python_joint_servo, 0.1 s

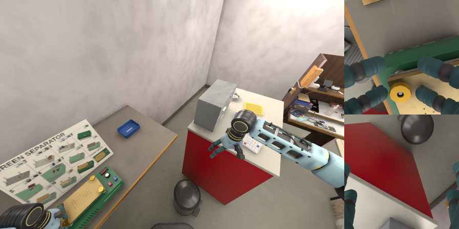R joints 47 61 -56 116 70 -94 -42, 418 -257 255, 0 0 -100, 0 100 0, 112, tips 19 -66 131, 19 66 131, -19 66 131, -19 -66 131. L joints -60 34 31 119 42 -75 -147, 163 467 95, -6 7 -100, 80 61 0, 28, tips 19 22 109, 19 -22 109, -19 -23 109, -19 23 109. Torso joints 920. Base. Head 0 43. Camera 135 1 775, 73 0 -68, 0 -100 0
right.servo_j([0.818, 1.063, -0.973, 2.016, 1.226, -1.639, -0.739])
right.gripper.move(0.112)
right.move_thumb(0.019, -0.066, 0.131)
right.move_index(0.019, 0.066, 0.131)
right.move_middle(-0.019, 0.066, 0.131)
right.move_ring(-0.019, -0.066, 0.131)
left.servo_j([-1.039, 0.598, 0.545, 2.085, 0.734, -1.307, -2.570])
left.gripper.move(0.028)
left.move_thumb(0.019, 0.022, 0.109)
left.move_index(0.019, -0.022, 0.109)
left.move_middle(-0.019, -0.023, 0.109)
left.move_ring(-0.019, 0.023, 0.109)
torso.move(0.920)
base.move(0.000, 0.000, 0.000)
head.move(0.000, 0.751)

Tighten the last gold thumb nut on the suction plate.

right.servo_j([0.816, 1.063, -0.974, 2.015, 1.225, -1.637, -0.739])
left.servo_j([-0.974, 0.507, 0.560, 2.088, 0.700, -1.394, -2.342])
left.gripper.move(0.029)
left.move_middle(-0.019, -0.022, 0.109)
left.move_ring(-0.019, 0.022, 0.109)
